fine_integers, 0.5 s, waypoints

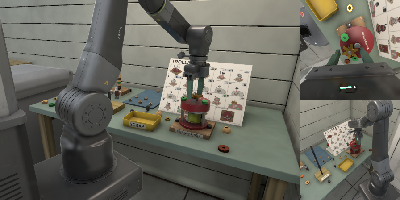R 505 -85 169, 0 0 -100, 100 -5 0, 63. Base. Camera -208 -483 417, 70 63 -33, 67 -74 2
50496,-8499,16889,-22781,-21606,-7,6339,0,0,0

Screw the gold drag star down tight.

50467,-8528,16963,-13209,-28470,-8,2338,-2,2,1
